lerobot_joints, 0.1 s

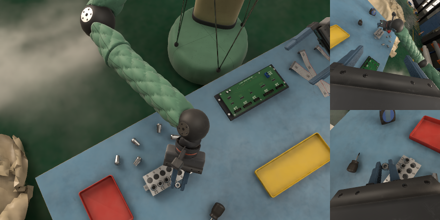R joints 64 20 -64 85 -155 75 55, 999 6 92, 72 2 -69, 3 -100 1, 19. L joints 22 64 -12 141 65 -52 -133, 620 245 285, 69 -60 -40, -44 -79 43, 110. Torso joints 617. Camera 1055 -26 949, -30 -7 -95, -26 97 1
{"right_j1.pos": 63.7, "right_j2.pos": 19.8, "right_j3.pos": -64.2, "right_j4.pos": 85.2, "right_j5.pos": -154.7, "right_j6.pos": 75.2, "right_j7.pos": 55.5, "right_grip.pos": 18, "left_j1.pos": 22.4, "left_j2.pos": 64.3, "left_j3.pos": -11.5, "left_j4.pos": 141.5, "left_j5.pos": 64.5, "left_j6.pos": -52.3, "left_j7.pos": -133.1, "left_grip.pos": 100, "t1.pos": 616.5}

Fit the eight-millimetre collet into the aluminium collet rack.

{"right_j1.pos": 63.4, "right_j2.pos": 21.3, "right_j3.pos": -65.9, "right_j4.pos": 89.6, "right_j5.pos": -155.3, "right_j6.pos": 79.0, "right_j7.pos": 60.8, "right_grip.pos": 0, "left_j1.pos": 22.3, "left_j2.pos": 64.3, "left_j3.pos": -11.5, "left_j4.pos": 141.4, "left_j5.pos": 64.5, "left_j6.pos": -52.3, "left_j7.pos": -133.1, "left_grip.pos": 100, "t1.pos": 616.8}
